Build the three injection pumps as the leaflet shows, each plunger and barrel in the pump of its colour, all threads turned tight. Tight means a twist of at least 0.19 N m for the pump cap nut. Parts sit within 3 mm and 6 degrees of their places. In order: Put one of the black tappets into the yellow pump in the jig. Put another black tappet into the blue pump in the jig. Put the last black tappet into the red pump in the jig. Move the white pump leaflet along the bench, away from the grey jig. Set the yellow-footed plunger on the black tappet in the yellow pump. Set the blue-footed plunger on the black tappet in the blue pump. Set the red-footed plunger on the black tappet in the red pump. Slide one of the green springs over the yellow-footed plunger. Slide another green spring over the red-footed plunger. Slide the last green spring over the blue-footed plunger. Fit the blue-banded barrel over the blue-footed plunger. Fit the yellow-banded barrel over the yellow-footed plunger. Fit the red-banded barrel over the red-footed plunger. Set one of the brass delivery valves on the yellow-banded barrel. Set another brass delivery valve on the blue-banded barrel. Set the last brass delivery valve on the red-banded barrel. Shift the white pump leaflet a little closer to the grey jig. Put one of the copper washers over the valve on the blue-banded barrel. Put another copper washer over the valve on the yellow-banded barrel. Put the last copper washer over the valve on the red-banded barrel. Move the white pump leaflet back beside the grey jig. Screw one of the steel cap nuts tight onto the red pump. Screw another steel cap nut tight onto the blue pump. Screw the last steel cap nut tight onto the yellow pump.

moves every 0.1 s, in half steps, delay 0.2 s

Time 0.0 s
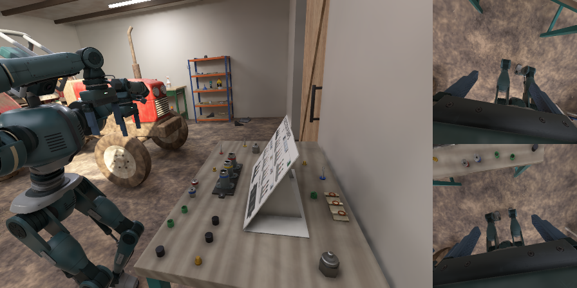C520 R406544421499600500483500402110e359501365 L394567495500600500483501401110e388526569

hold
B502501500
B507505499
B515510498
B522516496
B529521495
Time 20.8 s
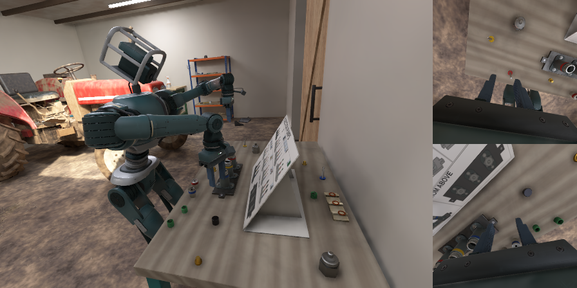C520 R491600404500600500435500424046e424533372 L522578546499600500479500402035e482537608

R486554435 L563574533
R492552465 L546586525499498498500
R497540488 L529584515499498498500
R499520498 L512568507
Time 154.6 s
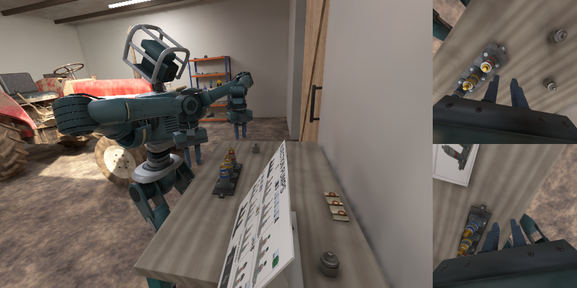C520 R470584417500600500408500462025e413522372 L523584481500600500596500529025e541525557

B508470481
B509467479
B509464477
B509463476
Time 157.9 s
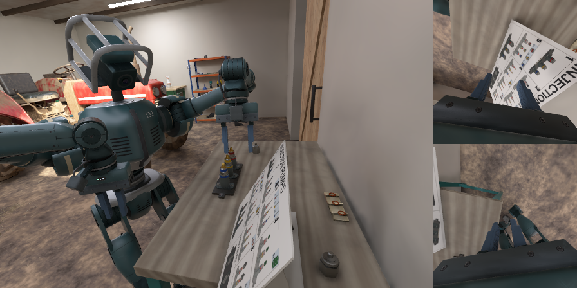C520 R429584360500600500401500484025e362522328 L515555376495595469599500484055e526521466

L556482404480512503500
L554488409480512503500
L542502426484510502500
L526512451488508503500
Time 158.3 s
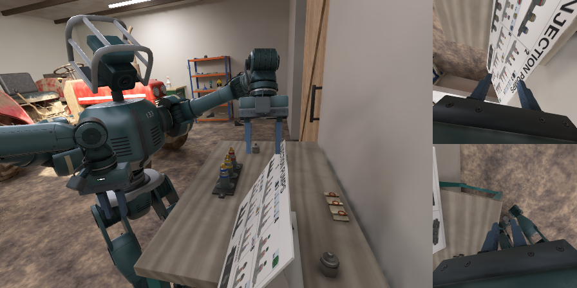C520 R429584360500600500401500484025e362522328 L526550359489590458597500475055e523524451

L514512475
hold
hold
hold
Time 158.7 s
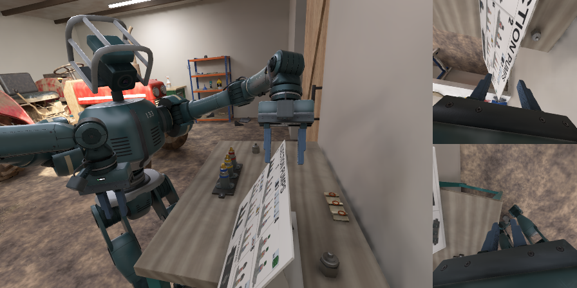C520 R429584360500600500401500484025e362522328 L531552350484587453595501470055e521527446

L498510494
L497522488
L493536481499500498500
L492542479
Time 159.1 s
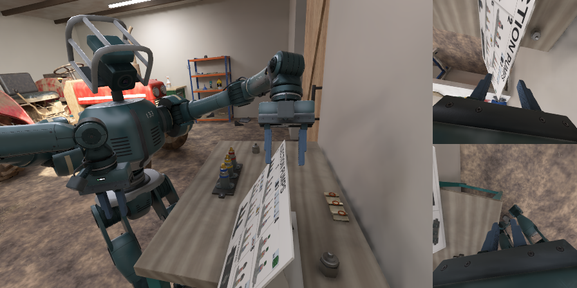C520 R429584360500600500401500484025e362522328 L531553349485587452595500470055e521528445

L495538481
L496530485
L496524486
L495522489
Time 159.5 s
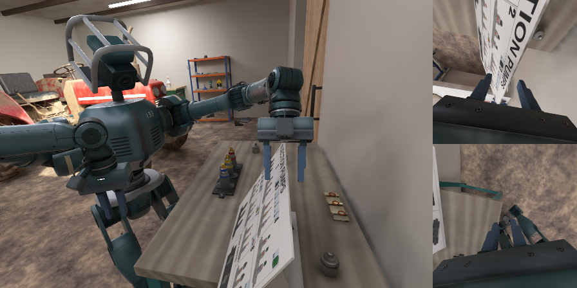C520 R429584360500600500401500484025e362522328 L529562344485587452595499470055e521532443

hold
L499504498500498500500
hold
L500500500500500500471
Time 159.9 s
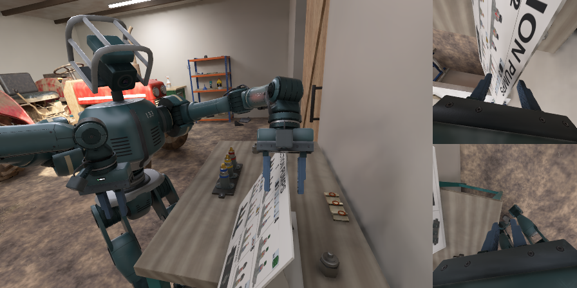C520 R429584360500600500401500484025e362522328 L529565343486587452596500470055e521533441

hold
hold
hold
hold
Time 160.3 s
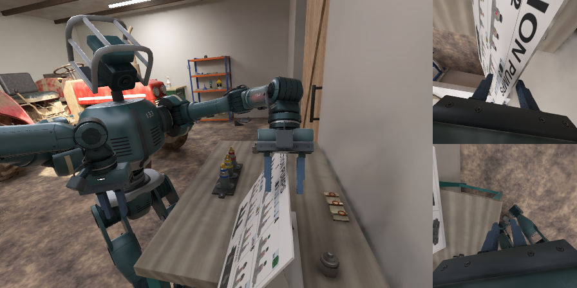C520 R429584360500600500401500484025e362522328 L529565343486587452596499470037e521533441

hold
L490494503
L470482510
L452474515498500501494
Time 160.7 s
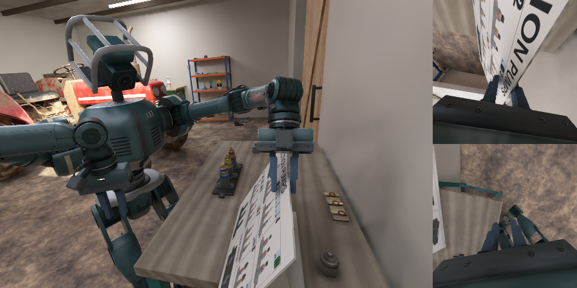C520 R429584360500600500401500484025e362522328 L528564343486587452596500470026e521533442

L447474517e507476525
L447478517500500500491
L447480517
L445484519
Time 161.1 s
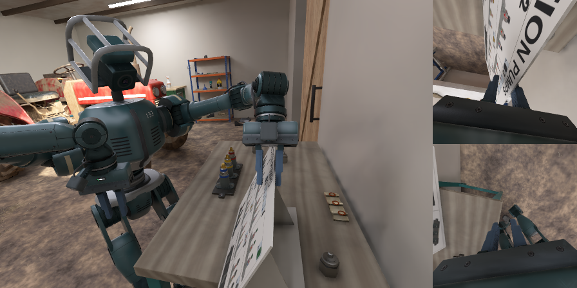C520 R429584360500600500401500484025e362522328 L519560346486586451596499471026e522528447

L445486519501500502494
L443488518501500502494
L443490518
L443492518
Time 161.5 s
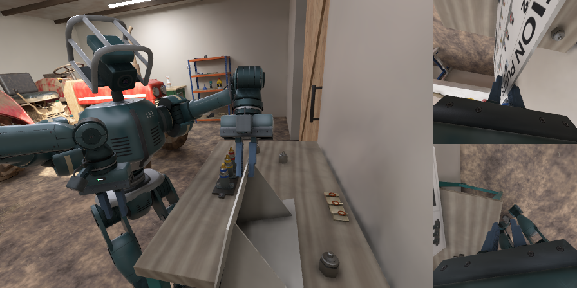C520 R429584360500600500401500484025e362522328 L507556350486586452596499471011e523525450

L443496518
L456498514
L479500508
L496500501500502500503
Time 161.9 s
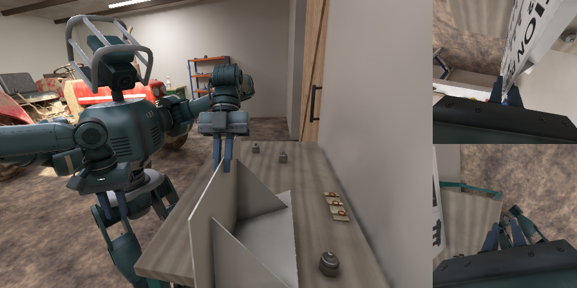C520 R429584360500600500401500484025e362522328 L495555353486586452596499471011e523523451

hold
L500500500500500500488
hold
hold
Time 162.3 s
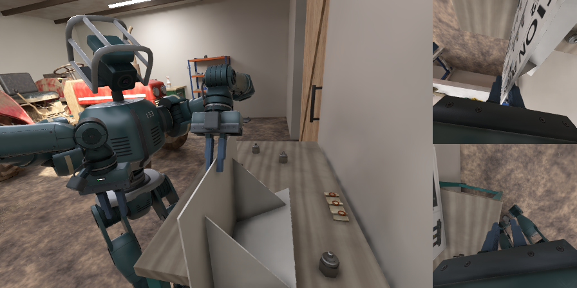C520 R429584360500600500401500484025e362522328 L494555354486586452596499470014e523523451

hold
hold
hold
L500494500
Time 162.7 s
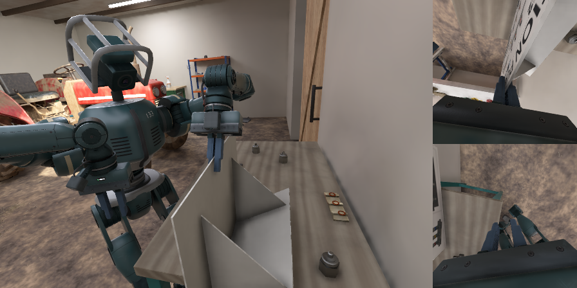C520 R429584360500600500401500484025e362522328 L494555354486586452596499471003e523523452

L500482500
L500470500
L500466500
L500474500
L500486500
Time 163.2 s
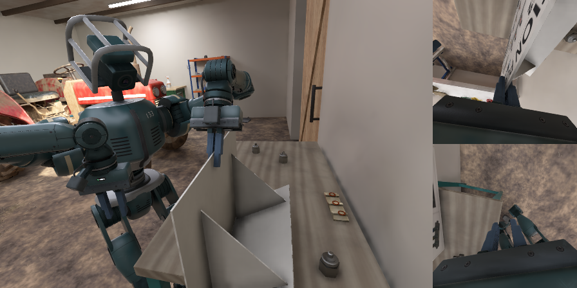C520 R429584360500600500401500484025e362522328 L493549354485587452596500471003e522521451

hold
hold
L506506500503500510500
L510514499508500521500
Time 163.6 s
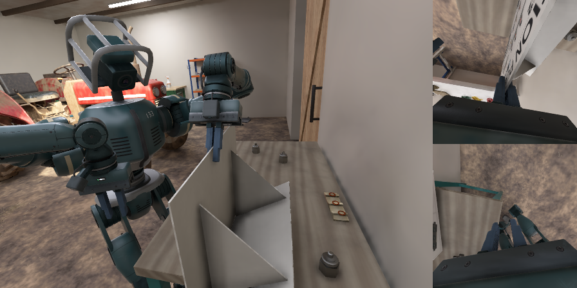C520 R429584360500600500401500484025e362522328 L493549354486586452596500471003e521520451

L512518499509500526500
L510516497507500527500
L510516497507498527500
L512516499509498526500
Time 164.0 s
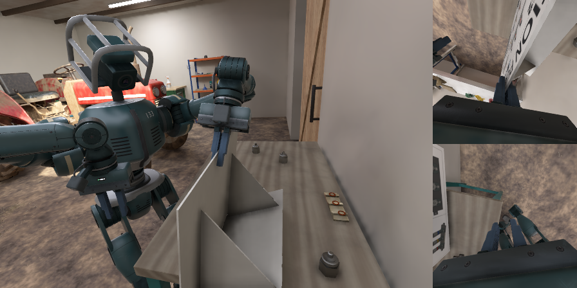C520 R429584360500600500401500484025e362522328 L496553353467584457593522471003e523526449

L510518499509498526500
L510518497509498526500
L508518498509500525500
L506520498508500521500
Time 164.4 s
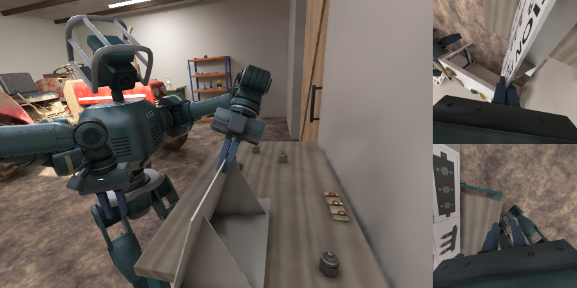C520 R429584360500600500401500484025e362522328 L498557353451579463587542474003e524533447

L506524500504500514500
L506526500
L504526501
L500520500502500501500
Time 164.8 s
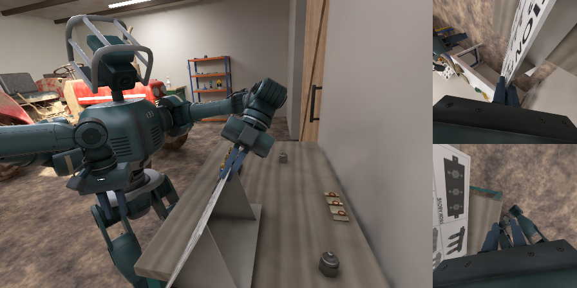C520 R429584360500600500401500484025e362522328 L499562353445575464583549475003e524538446

L500510500
hold
hold
L500498500500500500500
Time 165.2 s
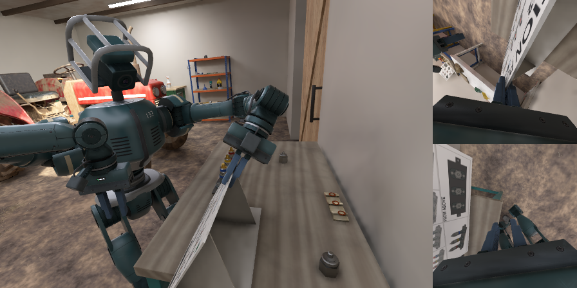C520 R429584360500600500401500484025e362522328 L499564353444575464583550475003e524539446

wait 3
L500500500500500500540
L500500500500500500540
L500500500500500500540
L500500500500500500540
L500500500500500500533
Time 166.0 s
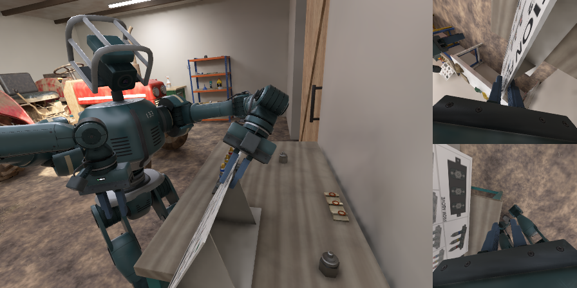C520 R429584360500600500401500484025e362522328 L499563353444575464583550475027e524539446

hold
hold
hold
L503498503
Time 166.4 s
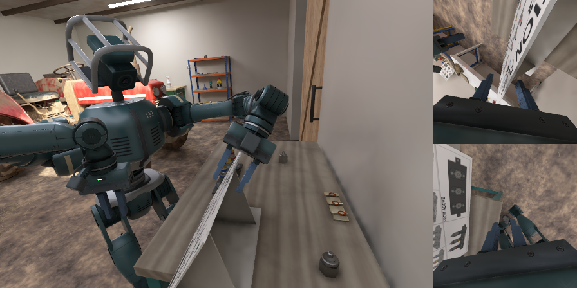C520 R429584360500600500401500484025e362522328 L499563353444575464583550475055e524539446

L512488507
L523476515
L532462518
L531456523502502499483
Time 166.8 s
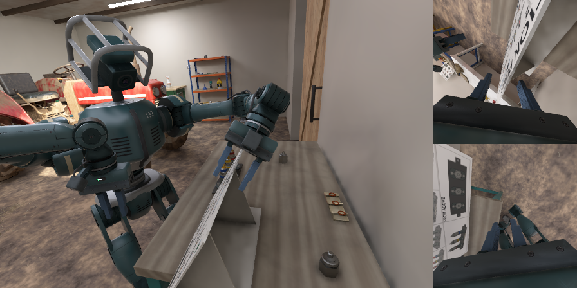C520 R429584360500600500401500484025e362522328 L502561354444575464583550475055e525538447

L521458523501504498500
L514470536505512495500
L524480566509526489500
L542490592512536484500
